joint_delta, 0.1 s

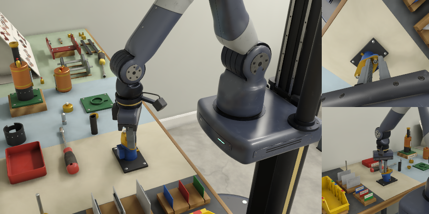R joints -5 33 106 0 42 -147, 430 31 944, -1 0 -100, 47 88 0, 16. Torso joints 563. Base. Camera 667 758 1519, -35 -78 -52, -91 40 0

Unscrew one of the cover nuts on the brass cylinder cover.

R500499501502501763500 B500500500
